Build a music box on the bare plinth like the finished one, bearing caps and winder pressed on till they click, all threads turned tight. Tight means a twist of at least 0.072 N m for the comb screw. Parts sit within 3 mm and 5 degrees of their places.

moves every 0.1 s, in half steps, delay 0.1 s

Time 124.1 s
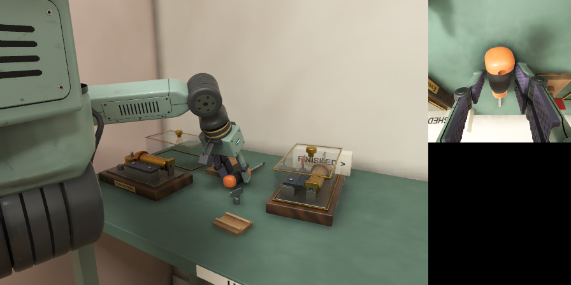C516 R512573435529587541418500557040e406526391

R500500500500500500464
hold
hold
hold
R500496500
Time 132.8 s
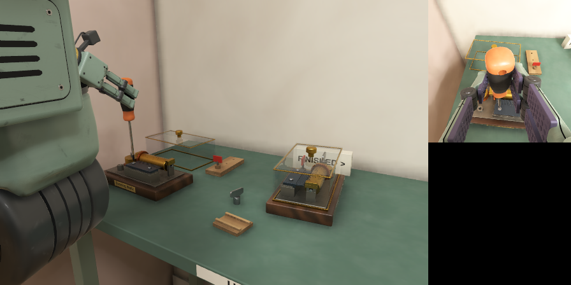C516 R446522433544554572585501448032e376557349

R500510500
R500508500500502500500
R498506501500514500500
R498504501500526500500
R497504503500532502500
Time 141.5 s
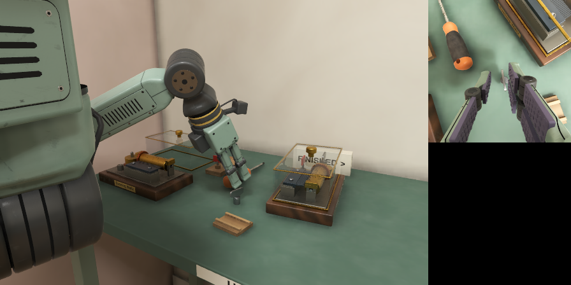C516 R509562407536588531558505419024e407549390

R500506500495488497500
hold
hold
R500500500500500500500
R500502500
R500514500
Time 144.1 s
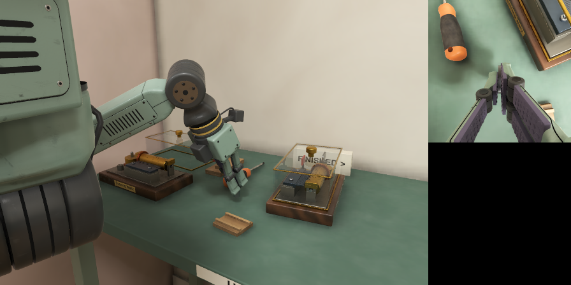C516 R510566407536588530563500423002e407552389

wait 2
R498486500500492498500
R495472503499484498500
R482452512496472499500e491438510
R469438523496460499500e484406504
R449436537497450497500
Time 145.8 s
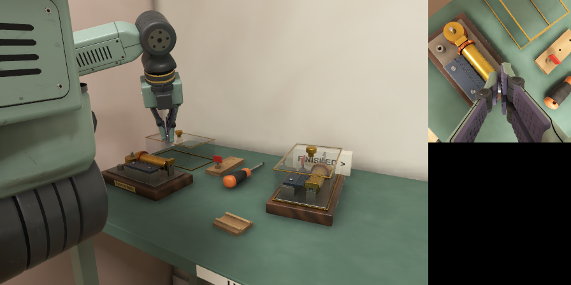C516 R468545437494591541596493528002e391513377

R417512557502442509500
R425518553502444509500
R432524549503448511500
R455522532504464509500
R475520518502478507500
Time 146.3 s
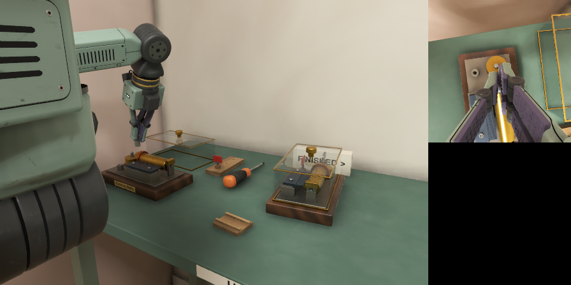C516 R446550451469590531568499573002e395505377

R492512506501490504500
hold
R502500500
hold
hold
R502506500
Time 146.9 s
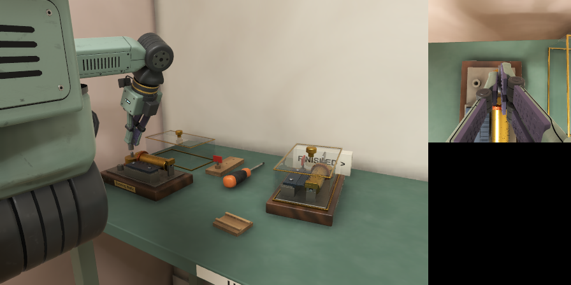C516 R443552454462588528560500580002e397505379

R501512502
R501512502
R500508500
hold
R498504500
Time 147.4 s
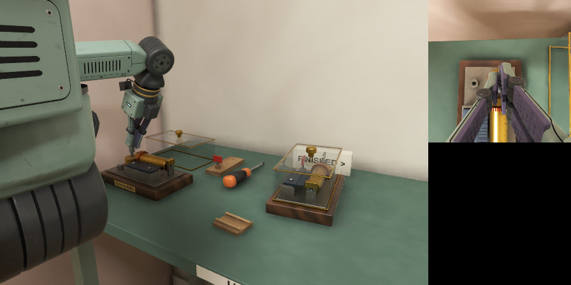C516 R443554454462588528560500580002e397506380

R500504500
hold
hold
hold
R500504500
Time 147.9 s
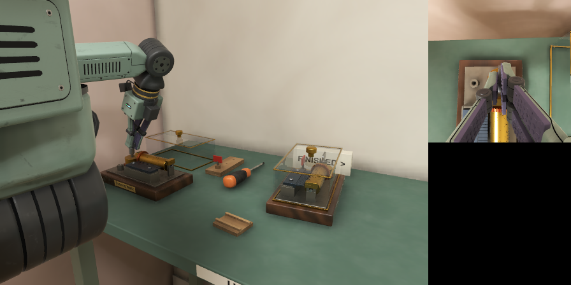C516 R443555454462588528560500580002e396507379

R500508500
R500512500
R500512500
R500512500
R498512501
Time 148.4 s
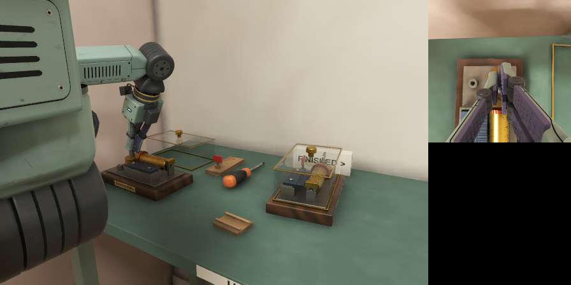C516 R443557454462588528560500580002e396508380

R498516501
R497522503
R495526503
R495528505
R495530505
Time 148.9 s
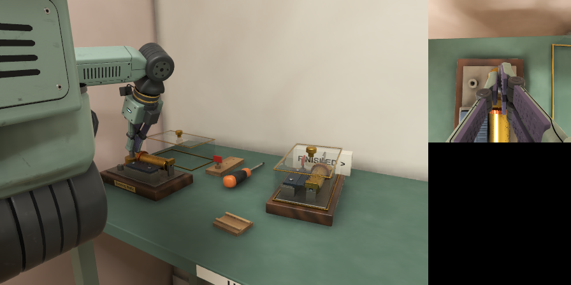C516 R443558454462588529561499580002e396508380

R495528505
R497518503
R500508502
R500506502
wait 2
R500502500
R500498500
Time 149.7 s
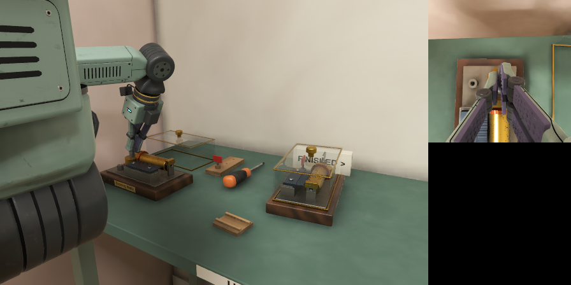C516 R443558454462588529560500580002e396508380

hold
hold
R500498500499498498510
hold
hold
hold
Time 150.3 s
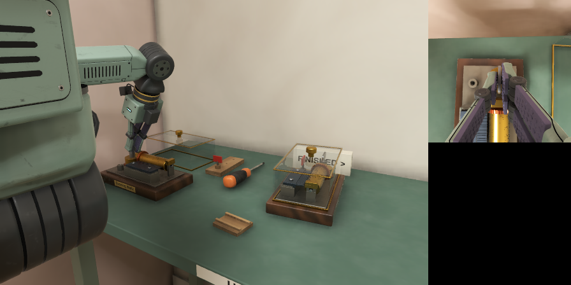C516 R443557454462588528560500580009e396508380

hold
hold
R500494500
R500482500
R508468500503502497508
R525462500504502491500
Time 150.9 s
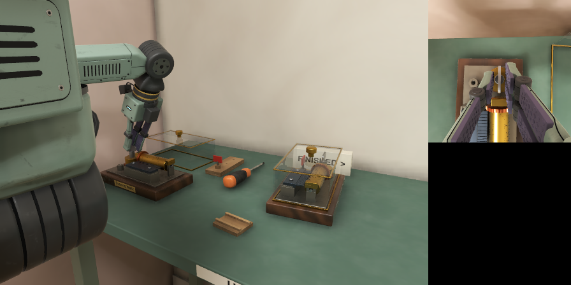C516 R443556454463588528560500580016e396507380

R551468501506502483500
R582478500510504478500
R601492501511504480500
R605500500508502485500
R605506500504500491500
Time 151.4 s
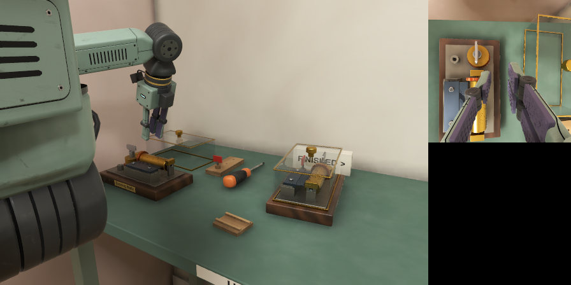C516 R459549454477591535561485578024e400506382

R605510500503498497500
R608514499499496506500
R601520499495494513500
R596528497493494519500e615504550
R585536497492494523500e621508543
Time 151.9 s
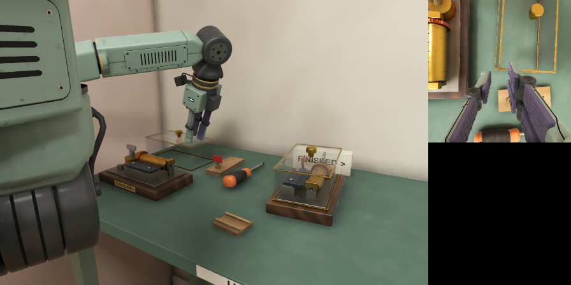C516 R490552454473590534559488580024e428506398

R563536497493494521500e603496526
R533530498496496516500e564484508
R510518501498498510500e532488502
R502508500
hold
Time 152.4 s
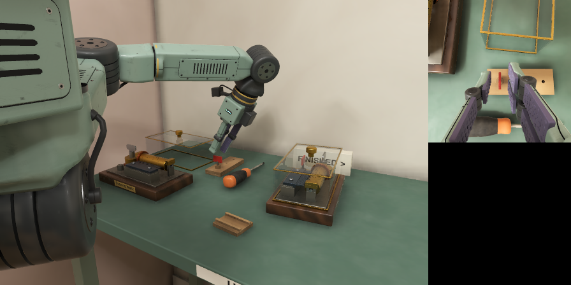C516 R501560454458587528556500583024e444504402

hold
hold
R500514500
R500530500
R500536502
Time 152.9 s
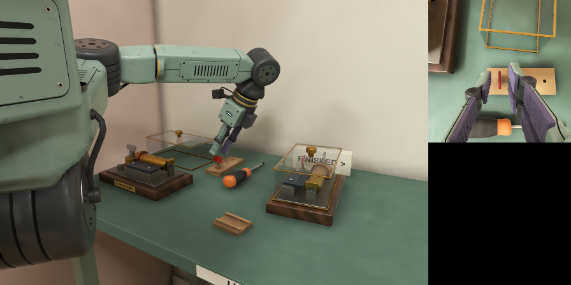C516 R501562454459587528556500583024e444505402

R500532500
R500520500
hold
hold
R500498500500498500476
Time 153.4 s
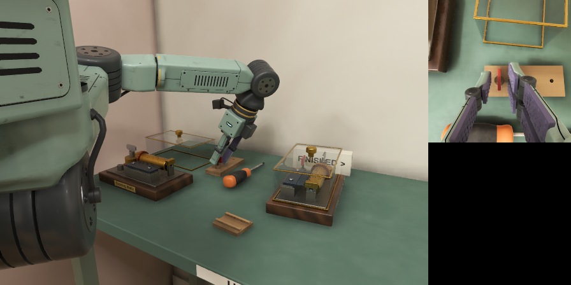C516 R501568454458587528556500583024e443508403

hold
R500500500
hold
hold
hold
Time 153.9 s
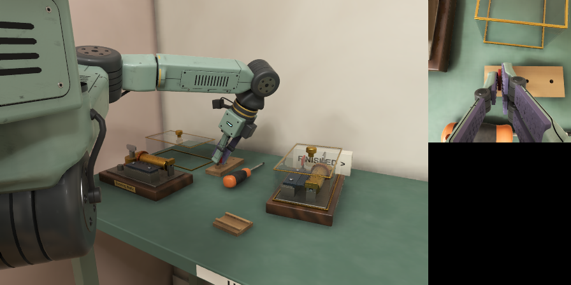C516 R501567454458587528556500583004e444508403

hold
hold
R500498500
R500490500
R500478500
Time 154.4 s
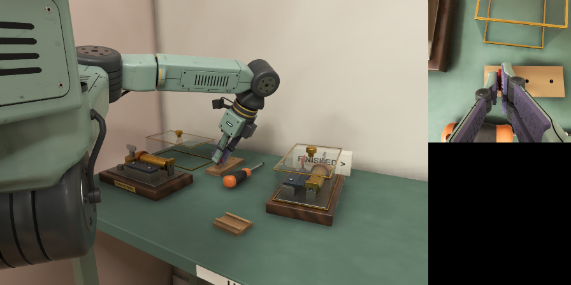C516 R501567454458587528556500583004e444508403

R500472500
R498474500
R500484500
hold
hold
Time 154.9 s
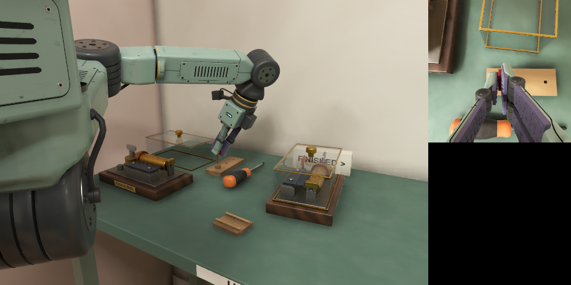C516 R501562454458587528556500583004e444505402

hold
R498490500501502496500
R494478499504504491500
R476458496506504483500
R456448495507506479500
R432446491508508477500
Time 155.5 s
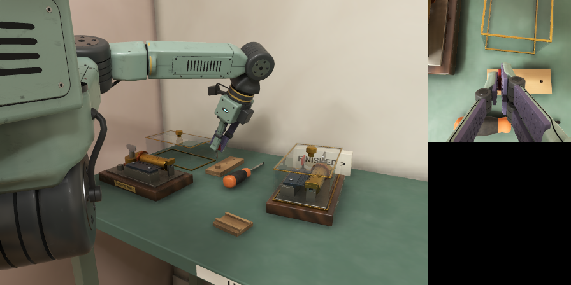C516 R498555453467589532558492581004e432501398

R416452489508508477500
R408462487506506483500
R404472486505504489500
R403480486
R398486486
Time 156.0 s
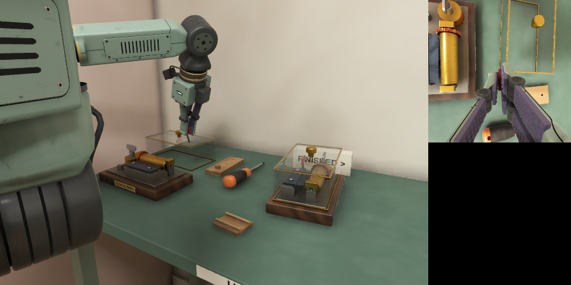C516 R475545450483590540560478577004e404500383

R400494487499500504500e437512449
R401502485496500509500
R401516485494498515500
R403526486493498521500
R419542488490496524500
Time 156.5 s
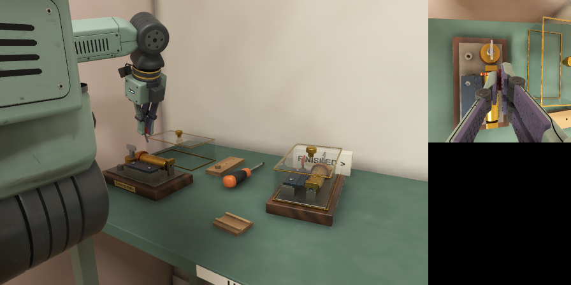C516 R451545446478590538561483577004e391501372

R440552491490496524500
R468546496493496519500
R486530497497498514500
R496514499
R500504500
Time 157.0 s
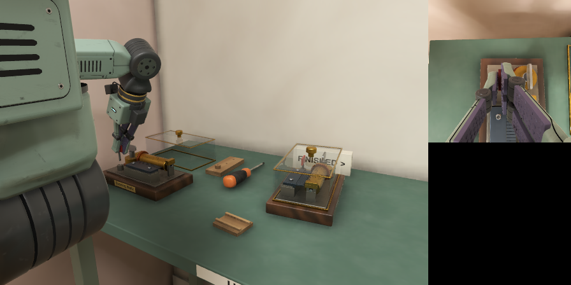C516 R437556444460587530561500580004e390502370

R502500500
hold
hold
R500506500
R500510500
R500512500
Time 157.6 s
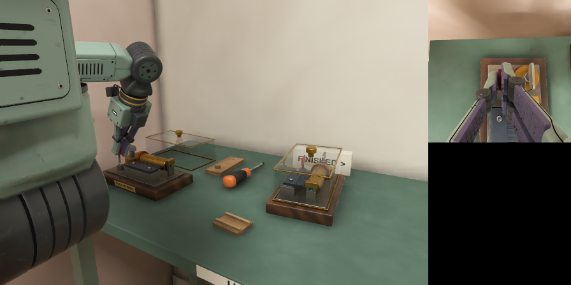C516 R437557444460587531561500580004e390502370

R500512500
R500514500
R500514500
R500514500
R500512500
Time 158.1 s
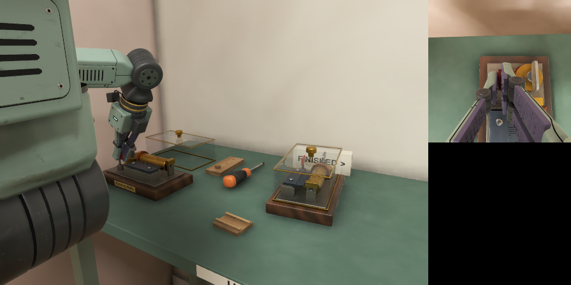C516 R437561444460587531561500580004e389504371

hold
hold
R500502500498500500510
R500502500498500500503
hold
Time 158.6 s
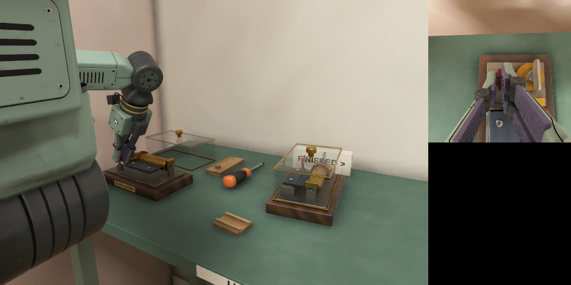C516 R437562444460587530561500580011e389504371

hold
R500498500
R500488500
R500478500500500500518
R500476500
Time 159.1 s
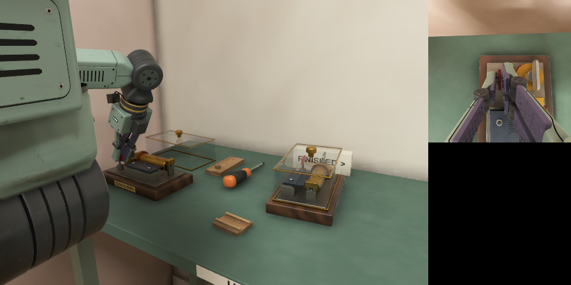C516 R437560444460587530561500580008e390504371

R500482500
R500484500
R500484500
hold
hold
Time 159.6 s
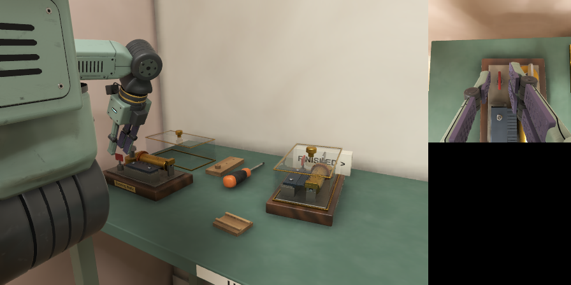C516 R437555444461587530561500580026e390501370

hold
R503490503500504498514
R508476508499512496500
R522466526500524492500
R538460545499536489500
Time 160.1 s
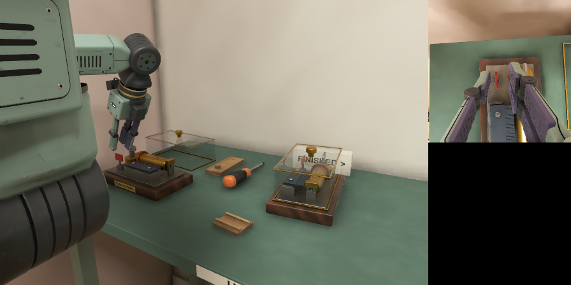C516 R439551447466588533568498574026e390501370

R555464561499544489500
R565470570500548492500
R568480575501550494500
R567484577502550499500
R569490577504548501500
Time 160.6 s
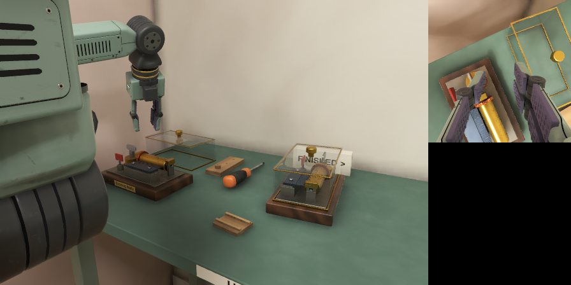C516 R454544463487590541590494543040e395503376

R568498575505546503500
R563506570504544507500
R556512564504540509500
R537518542504528507500
R519518521503516505500
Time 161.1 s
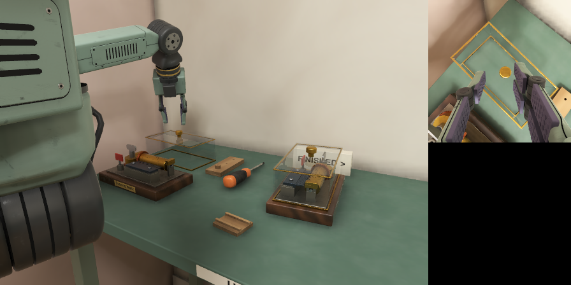C516 R470544481499589546600498505040e408507389

R506512508
R501506504502502500500
hold
hold
R500500498
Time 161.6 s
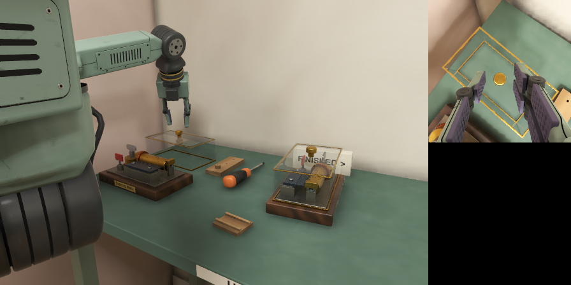C516 R471546483500588547600500500040e409508390

hold
R500508500
R500522500
R500536500
R500538500
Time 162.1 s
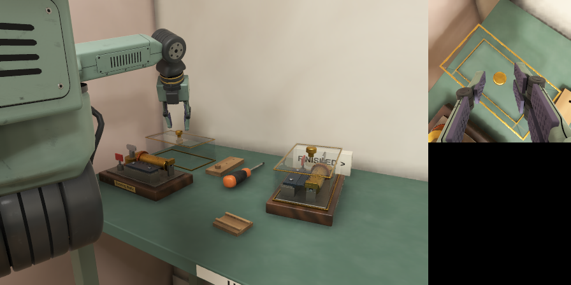C516 R471550483500588547600500500040e409509390

R500528500500502500500
R500514500
hold
hold
R502500500500500500460
hold
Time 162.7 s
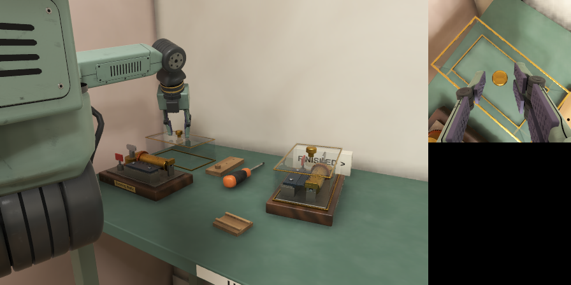C516 R471555483500588547600500500040e408512390

R500500500
hold
hold
hold
hold
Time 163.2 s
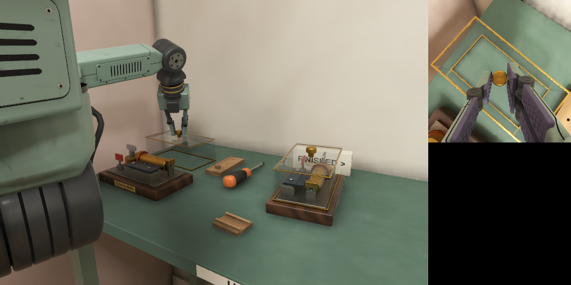C516 R471555483500588547600500500021e408512391

hold
R500490500
R500472500
R500466500
R500478498
